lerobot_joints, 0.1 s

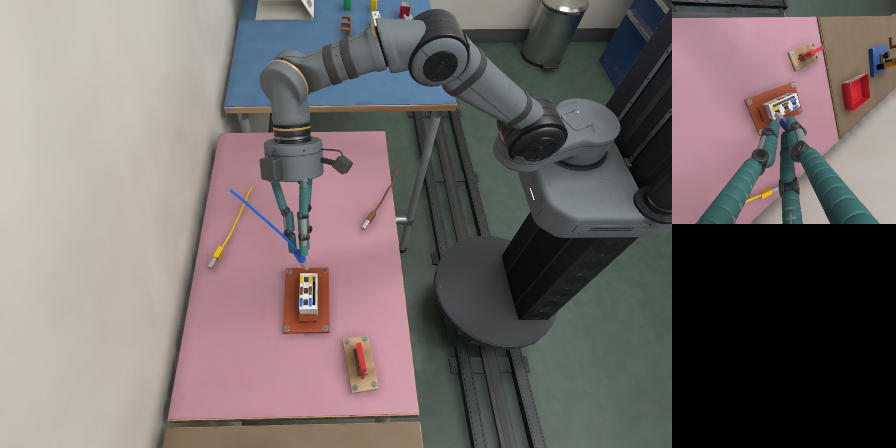R joints -22 19 44 66 11 87 -61, 651 253 115, -3 57 -82, -43 73 52, 14. Torso joints 694. Base. Camera 594 672 811, -1 -56 -83, -100 2 0
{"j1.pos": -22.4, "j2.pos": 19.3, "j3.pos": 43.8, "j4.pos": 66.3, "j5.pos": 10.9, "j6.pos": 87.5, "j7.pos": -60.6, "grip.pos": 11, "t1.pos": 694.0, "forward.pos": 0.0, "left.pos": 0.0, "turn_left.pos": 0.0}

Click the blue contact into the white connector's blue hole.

{"j1.pos": -23.6, "j2.pos": 15.8, "j3.pos": 41.9, "j4.pos": 67.5, "j5.pos": 9.0, "j6.pos": 83.3, "j7.pos": -74.8, "grip.pos": 6, "t1.pos": 694.0, "forward.pos": 0.0, "left.pos": 0.1, "turn_left.pos": 0.0}
